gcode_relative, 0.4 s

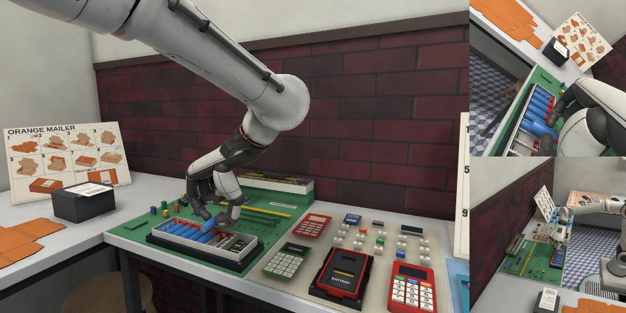R 556 78 51, 8 6 -99, 8 99 6, 3, tips 24 49 155, 25 83 157, 9 63 89, -14 60 80, -31 59 73. Base. Camera 97 -271 309, 83 53 -20, 53 -85 -3

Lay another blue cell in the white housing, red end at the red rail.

G91 G1 X-6.2 Y-7.0 Z-5.6 A-0.2 B-0.3 C4.1 S0.0
